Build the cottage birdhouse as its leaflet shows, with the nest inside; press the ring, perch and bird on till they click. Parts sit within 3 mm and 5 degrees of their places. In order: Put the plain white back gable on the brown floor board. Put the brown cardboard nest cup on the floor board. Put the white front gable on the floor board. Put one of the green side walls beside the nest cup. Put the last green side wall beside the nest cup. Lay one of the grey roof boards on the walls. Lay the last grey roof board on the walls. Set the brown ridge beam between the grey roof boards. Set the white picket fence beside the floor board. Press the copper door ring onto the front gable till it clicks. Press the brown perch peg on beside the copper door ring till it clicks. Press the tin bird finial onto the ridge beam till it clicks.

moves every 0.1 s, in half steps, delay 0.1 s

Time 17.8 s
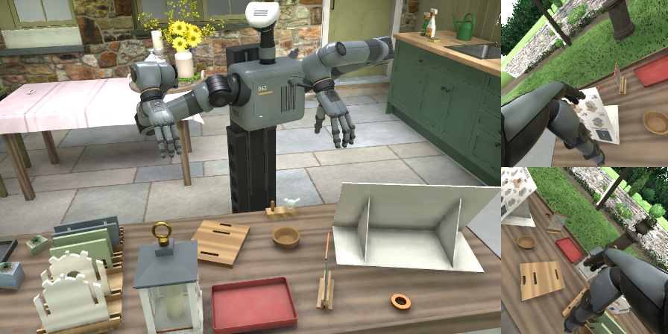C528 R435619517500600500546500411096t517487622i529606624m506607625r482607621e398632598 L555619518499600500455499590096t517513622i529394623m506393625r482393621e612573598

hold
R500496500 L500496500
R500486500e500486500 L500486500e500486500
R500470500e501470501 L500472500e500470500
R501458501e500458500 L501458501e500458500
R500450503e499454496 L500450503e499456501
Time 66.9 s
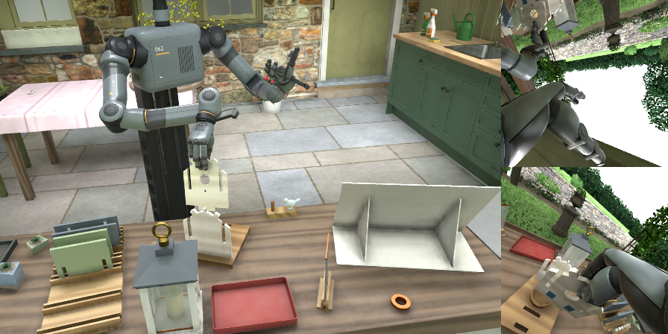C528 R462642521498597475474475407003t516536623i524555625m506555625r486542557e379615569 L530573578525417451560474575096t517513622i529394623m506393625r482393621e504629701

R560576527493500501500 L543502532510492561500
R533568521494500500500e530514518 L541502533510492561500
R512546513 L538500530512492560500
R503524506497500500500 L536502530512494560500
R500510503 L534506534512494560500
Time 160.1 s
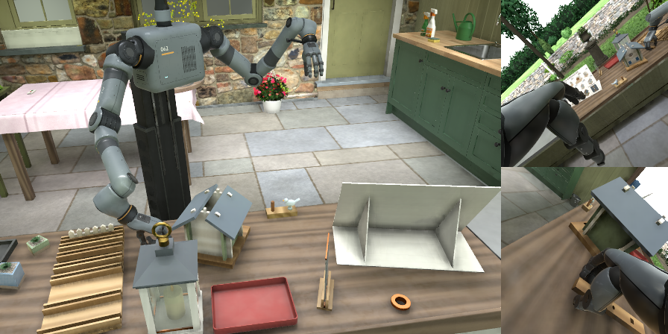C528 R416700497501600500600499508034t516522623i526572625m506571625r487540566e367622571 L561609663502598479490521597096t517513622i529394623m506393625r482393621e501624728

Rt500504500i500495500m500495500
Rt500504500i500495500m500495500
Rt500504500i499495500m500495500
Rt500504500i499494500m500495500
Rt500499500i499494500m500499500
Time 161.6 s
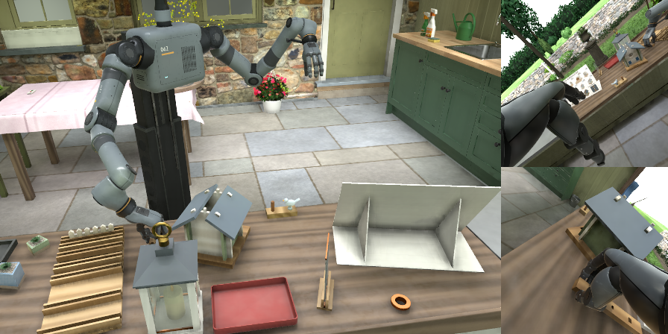C528 R417692497500600500600500508016t516530623i525562625m506562624r487540560e363622572 L561609663502598479490521597096t517513622i529394623m506393625r482393621e501624727

R520396506r500501498
R532392511500506500500
R545396516500510500500
R560406521500512500500t505532486i499484494r500501499
R575418526500514500500
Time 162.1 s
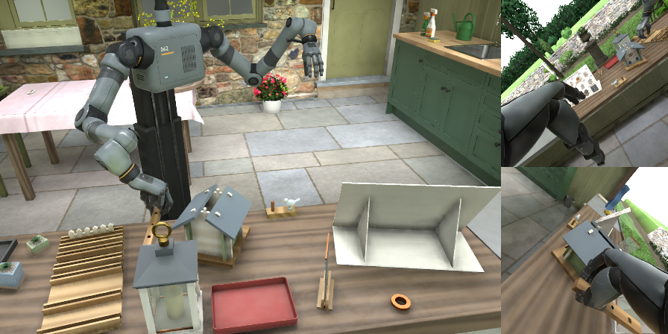C528 R425664501500600499600500502016t516530623i525562624m506562624r487541558e355620572 L561609663502598479490521597096t517513622i529394623m506393625r482393621e501624727

R588434531500516500500
R599448534501518499500r500501499
R605464537501518499500
R607476537500520500500
R603488536500520500500
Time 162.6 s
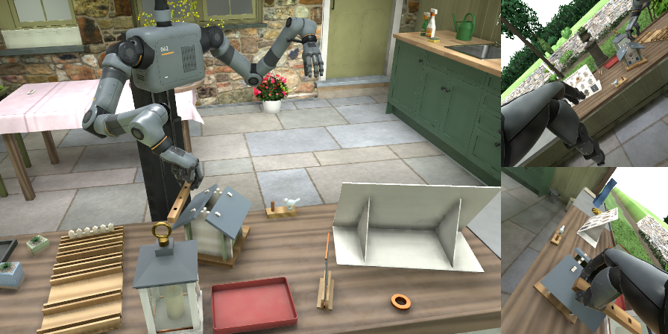C528 R450649510500600500599501486016t516530623i525562625m506562624r486543557e362620570 L561609663502598479490521597096t517513622i529394623m506393625r482393621e501624728

R595496532499518499500
R573502526499514499500
R547504519500508500500
R522504509500504500500
R504502502
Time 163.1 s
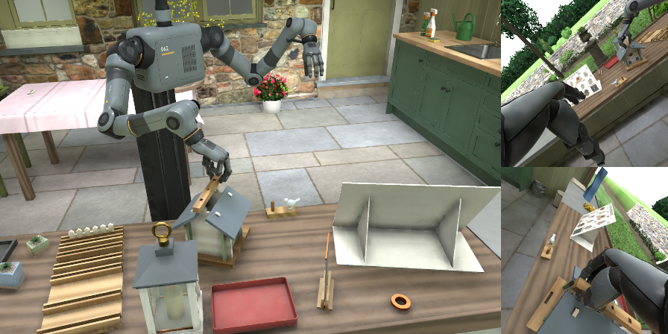C528 R470649518499600501596501473016t516530623i525562625m506562624r486543557e375623570 L561609663502598479490521597096t517513622i529394623m506393625r482393621e501624728

R499500499499500499500
R500500500
hold
hold
hold
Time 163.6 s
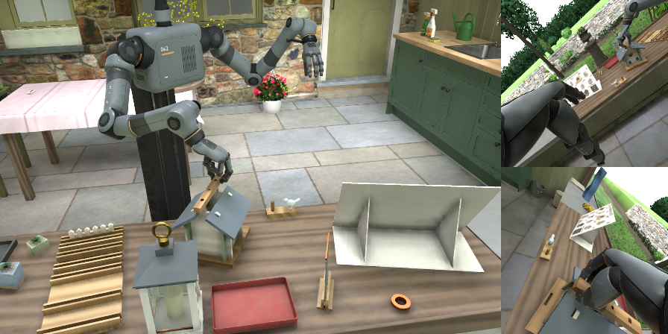C528 R470649517500600500596500473016t516530623i525562625m506562624r486543557e376623570 L561609663502598479490521597096t517513622i529394623m506393625r482393621e501624728

hold
R501506499497500500500
R504512499494500500500
R506512500494500500500
R504510499496500498500
hold
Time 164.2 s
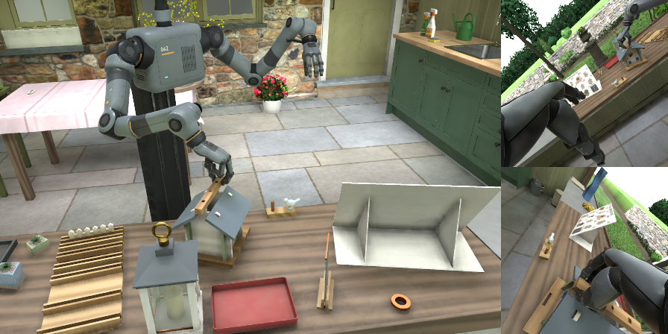C528 R471651517500600497596499473016t516530623i525562625m506562624r486543557e376624571 L561609663502598479490521597096t517513622i529394623m506393625r482393621e501624727

hold
hold
hold
hold
R501500499497498500500
R501502499
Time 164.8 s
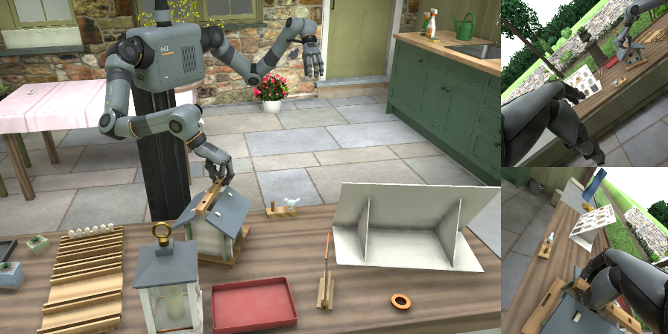C528 R472652517501600497596499473016t516530623i525562625m506562624r486543557e376624571 L561609663502598479490521597096t517513622i529394623m506393625r482393621e501624728

R500502500500500500500
R500504500
R500504500
R500504500
R500504500
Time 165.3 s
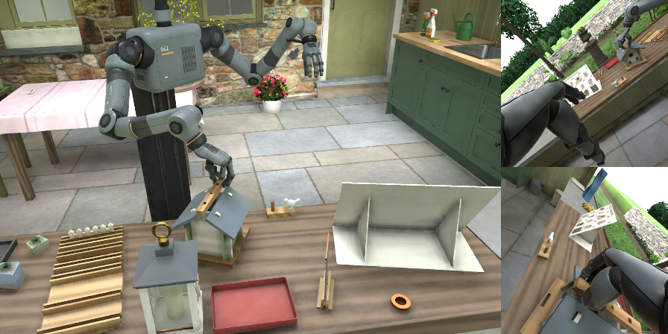C528 R472653517501600496596498473016t516530623i525562625m506562624r486543557e376624571 L561609663502598479490521597096t517513622i529394623m506393625r482393621e501624728

R500504500
hold
hold
hold
hold
hold
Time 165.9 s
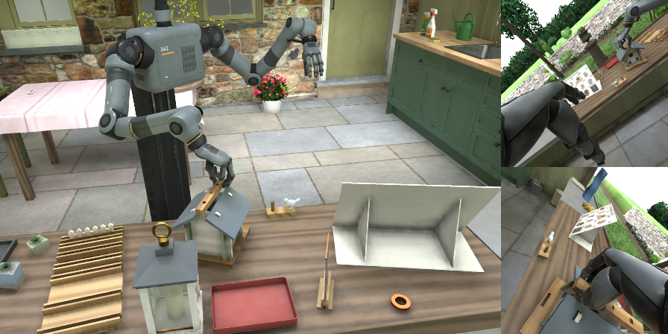C528 R472653517501600496596498473016t516530623i525562625m506562624r486543557e376624571 L561609663502598479490521597096t517513622i529394623m506393625r482393621e501624728

hold
R500500497
hold
R500498497
hold
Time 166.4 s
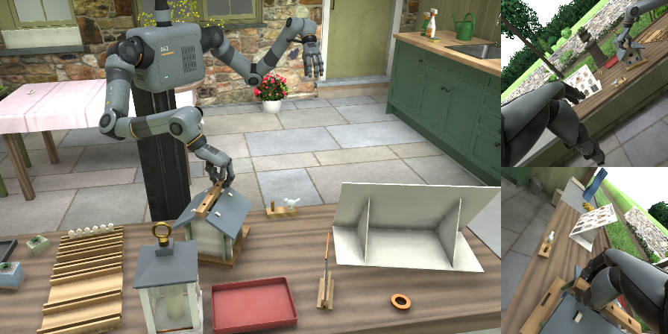C528 R472653516501600496596499473016t516530623i525562625m506562624r486543557e376624571 L561609663502598479490521597096t517513622i529394623m506393625r482393621e501624728

R499498499
R499500501
R497500503
R498500504
hold
R501500504
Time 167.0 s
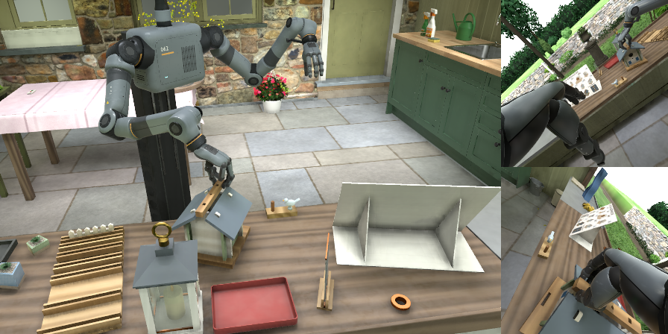C528 R471653517501600496596498473016t516530623i525562625m506562624r486543557e375624572 L561609663502598479490521597096t517513622i529394623m506393625r482393621e501624728

R503498503
R503498500
hold
R499500499
hold
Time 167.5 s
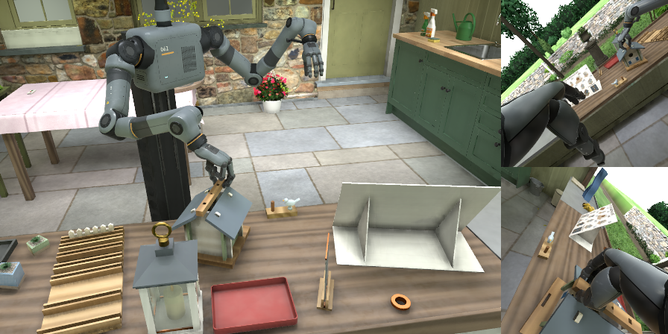C528 R472653517501600496596498473016t516530623i525562625m506562624r486543557e376624572 L561609663502598479490521597096t517513622i529394623m506393625r482393621e501624728

R499500499t505532487m500482491
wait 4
R500504500
R500508500
R500508500
R500506500
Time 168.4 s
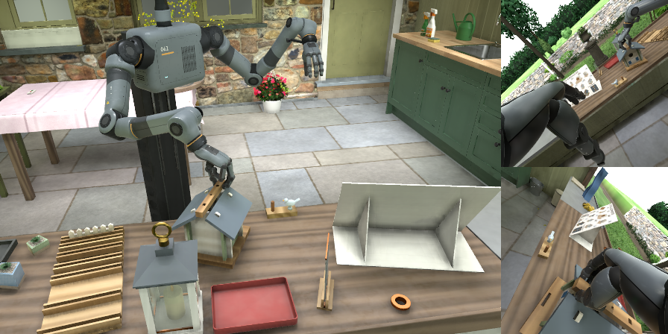C528 R472654517501600496596498473016t516530623i525562625m506562624r486543557e376624572 L561609663502598479490521597096t517513622i529394623m506393625r482393621e501624728

hold
R500506500t504525491i499488496m500486494
R500506500t501509498i500496499m500495498
Rt500499500i500501500m500501500
Rt500499500m500501500
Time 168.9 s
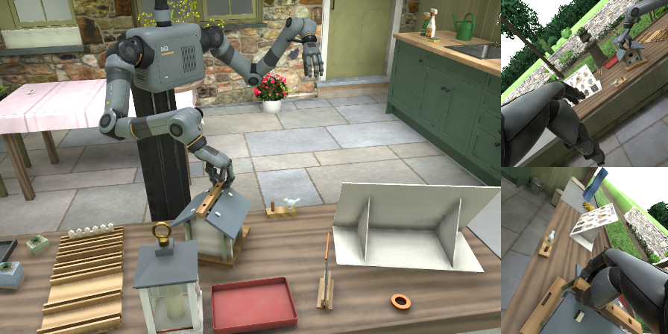C528 R472655517501600496596498473017t516529623i525562625m506562625r486543557e376624572 L561609663502598479490521597096t517513622i529394623m506393625r482393621e501624728

Rt500499500i500502500m500502500
Rt500498500i500503500m500502500
Rt500495500i501507500m500506500r500499502
Rt501494500i501509500m500507500r500499505
Ri501509501m500508500r500498506
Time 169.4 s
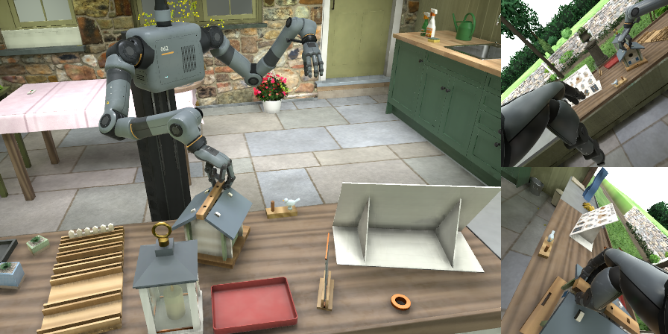C528 R471655517501600496596498473022t516526623i525564624m506565624r486542557e376625572 L561609663502598479490521597096t517513622i529394623m506393625r482393621e501624728

Rt501499500i501509501r500498506
R503502500t500501500m500505501r500499505
R504486499i501508501
R503466497r500500502
R501444499i500503501m500499500
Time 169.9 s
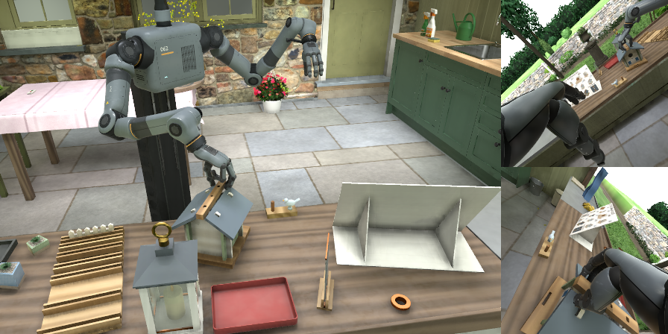C528 R471654517501600496596498473033t517523623i526572624m506573624r487540566e375624572 L561609663502598479490521597096t517513622i529394623m506393625r482393621e501624727

R493434501501502499500t500502500i500498500m500497500
R458446498503510492500i500495500m500496500
R420472495506520486500t500502500i500498500m500499500
R391502491508528482500t501510498i500495499m500496498r500500498
R382524489506530480500t500501500i500498500m500499500r500501500 L497498497
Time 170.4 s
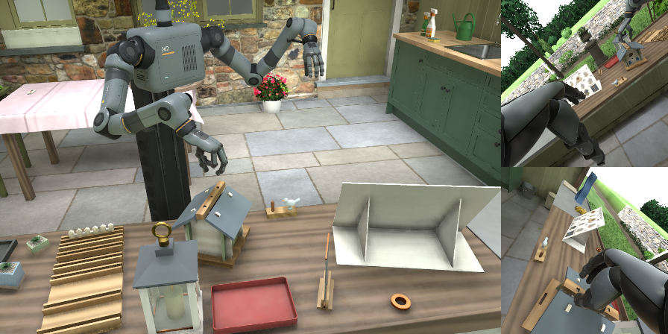C528 R463641516506600498594494466030t517525623i526572625m506570625r487540566e368624572 L561609663502598479490521597096t517513622i529394623m506393625r482393621e501624728

R383536491504532483500t500506499i500495499m500496499r500500499
R387538492503532486500t499495501i500499500m500501501r500500501
R388538494503532489500r500500501 L501500504
R388540494500532492500i500501501
R387540495497534494500
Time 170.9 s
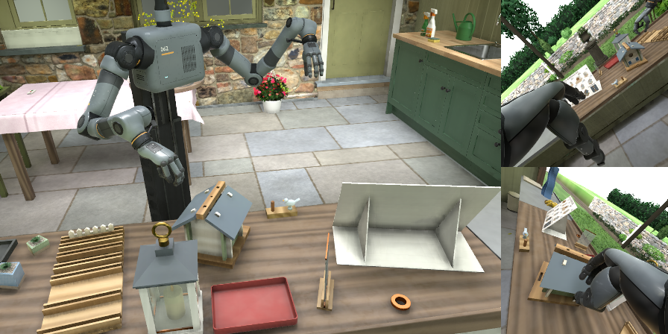C528 R432649513521598498577482439025t517527623i525568624m506568624r487540566e346631591 L561609663502598479490521597096t517513622i529394623m506393625r482393621e501624727

R387538495497534497500
R385538497496532498500
R387538498494530500500
R390538501494530503500
R390538501494532503500
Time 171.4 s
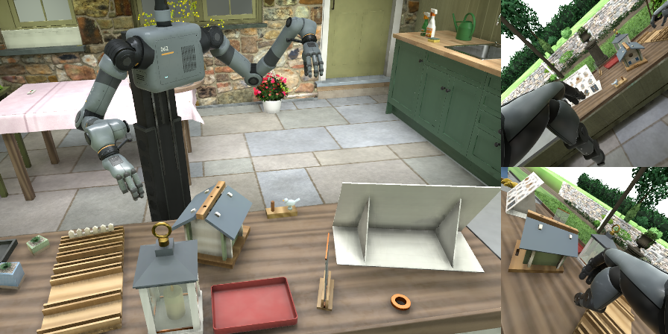C528 R401659511523597488554477419028t516525623i525569625m506569625r487540567e335634613 L561608663502598479490521597096t517513622i529394623m506393625r482393621e501624728

R391538502493530504500
R389540504491528508500e507508561
R398540504493526510500
R411540506493524510500
R437534506493516507500
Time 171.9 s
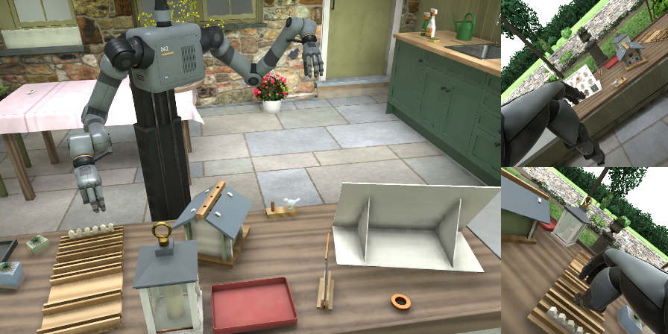C528 R370670511513596476531473409028t516525623i525569625m506569625r487540567e334635630 L561609663502598479490521597096t517513622i529394623m506393625r482393621e501624728

R460528504496510504500
R482516501
R496506498500502503500
hold
R501500501500500500500
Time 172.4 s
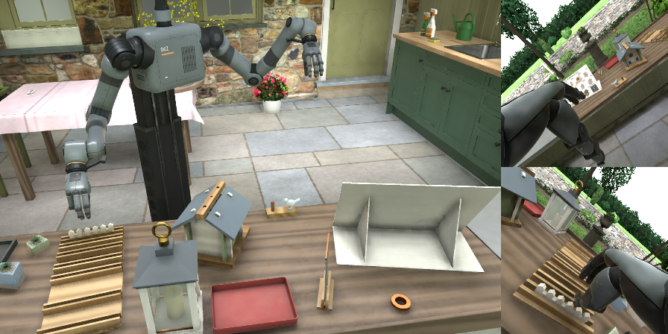C528 R360675511507596472524471408028t516525623i525569625m506569625r487540567e337636635 L561608663502598479490521597096t517513622i529394623m506393625r482393621e501624728

hold
L500500500
hold
hold
R504516499
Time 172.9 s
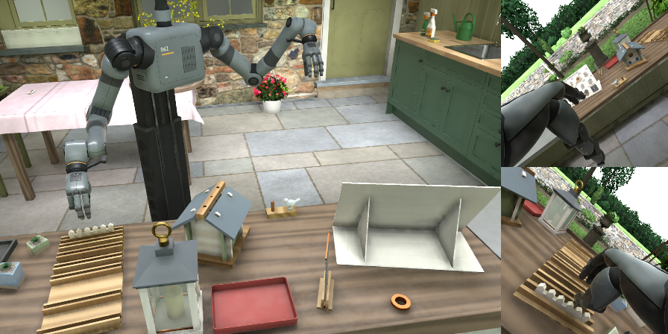C528 R360675512507596472524471408028t516525623i525569625m506569625r487540567e337636635 L561609663502598479490521597096t517513622i529394623m506393625r482393621e501624728

R506534500500498500500
R506546503
R504548502500498500500
R503548500
R503544500
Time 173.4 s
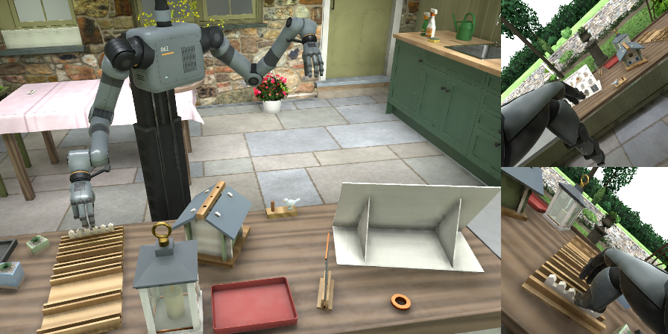C528 R361686512507596472526471408028t516525623i525569625m506569625r487540567e339637634 L561609663502598479490521597096t517513622i529394623m506393625r482393621e501624728

R501534501
R499522501
R499512501
R500504500
hold
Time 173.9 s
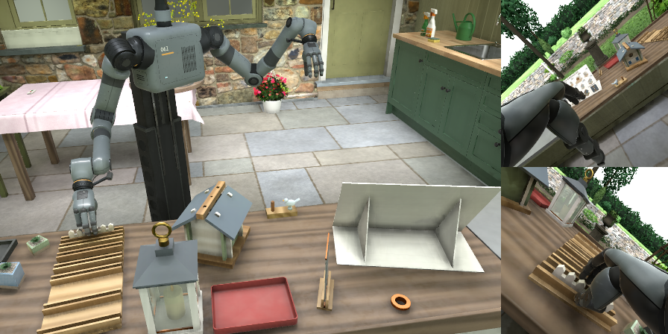C528 R361692512508596472526471408028t516525623i525569625m506569625r487540567e341639634 L561609663502598479490521597096t517513622i529394623m506393625r482393621e501624728

hold
Rt500501500i499493500m500495500
hold
Ri499493499m500495500
Ri499493499m500495500
Ri499494500m500495500
Rm500495500
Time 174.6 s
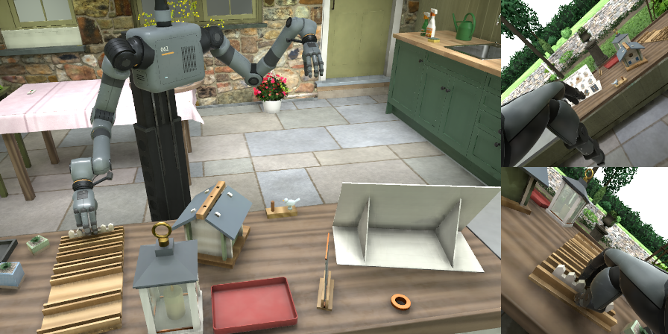C528 R361693512507596472525471408020t516525624i525560624m506563625r487540567e341639634 L561609663502598479490521597096t517513622i529394623m506393625r482393621e501624728

Ri500495500m500495500
Ri500495500m500495500
Rm500495500
Ri500499499m500495500
Rt501507499i500496498m500499499
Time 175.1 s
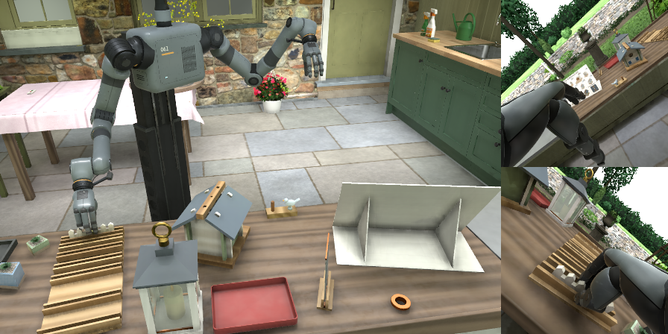C528 R361692512508596472525471408013t516525624i524554626m506555625r487540567e341639634 L561609663502598479490521597096t517513622i529394623m506393625r482393621e501624728

Rt501513497i499493497m500497497r500500497
Rt502519495i499490497m500494496
Rt502518495i499490496r500500497
Ri499489496m500493497r500500497
Rt502516495i499488495m500492496r500500497
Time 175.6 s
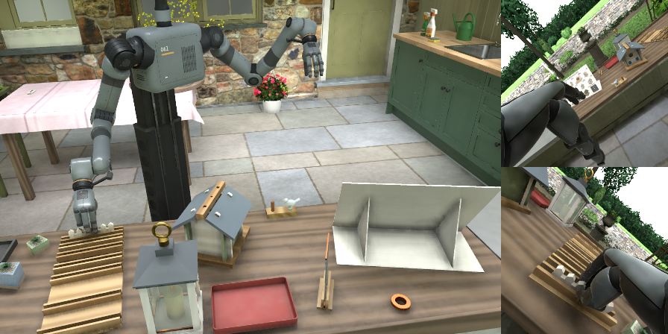C528 R361692512507596472525471408005t517531623i524553625m506553624r487540563e341639634 L561609663502598479490521597096t517513622i529394623m506393625r482393621e501624728

R500492500i499488496r500500497
R500474500r500500497
R501450499
R504430499500500500500t502518495i499490496m500494497r500501498
R517414501503500497500
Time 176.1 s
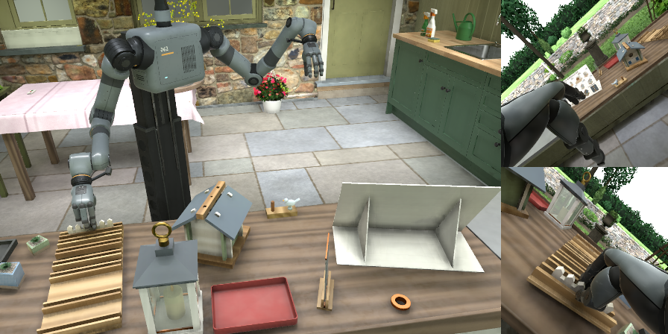C528 R362686512507596473525472408006t516530623i524552625m506552624r487541559e340638634 L561608663502598479490521597096t517513622i529394623m506393625r482393621e501624728

R534394501506500495500
R556396511512502495500i499488495m500493496r500501498
R582416528517504492500
R600446544522504491500
R608472553524504491500
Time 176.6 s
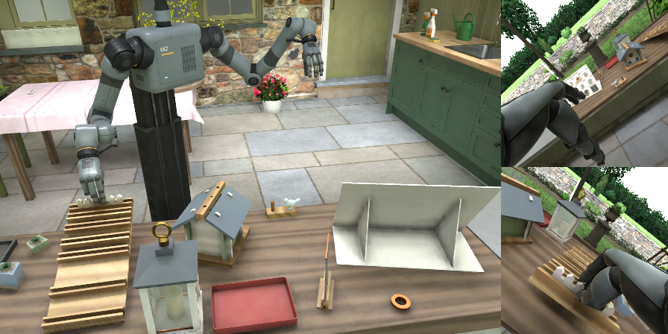C528 R376663516512598484522482404007t516530624i524554626m506553624r486542556e339638631 L561608663502598479490521597096t517513622i529394623m506393625r482393621e501624728

R609492560523506492500
R608504564523506495500e526510493
R606510565523506498500t501518494i499486494m500496498r500501500e519508488
R602520567523506501500e528510486
R602528567522508504500e526510478
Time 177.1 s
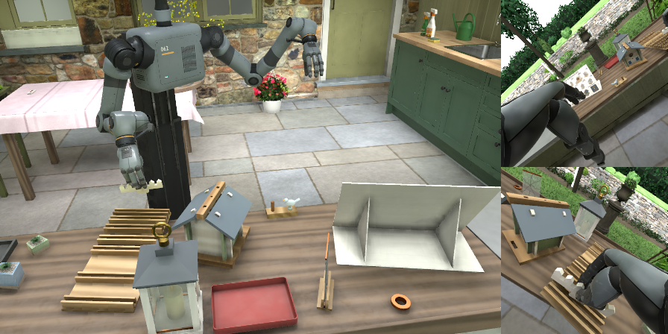C528 R406663534516599505515503401004t516531623i524552625m506551623r486543556e348642628 L561609663502598479490521597096t517513622i529394623m506393625r482393621e501624728

R603532568521512508500e538512479
R605534564514514515500e544512468
R607538557505518520500e553512460
R609544536492522524500e567512452
R612546506473524524500e578504437
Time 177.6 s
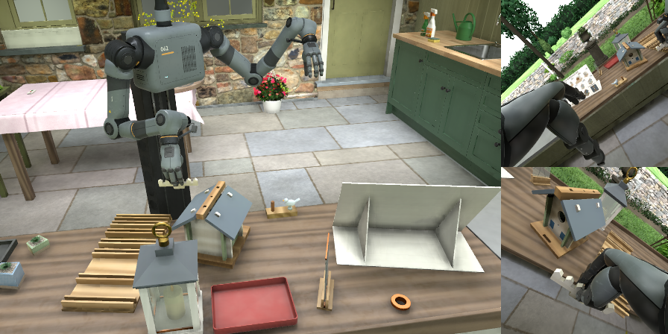C528 R434672552504599515499515401004t516531623i524551625m506552623r486543556e359645620 L561609663502598479490521597096t517513622i529394623m506393625r482393621e501624728

R611542479457522521500e586498437
R611538461447518513500e589490437
R608532449446514503500t504517494i499490496e589480434
R600526441443510498500e590470436
R585522436448506494500e584464444
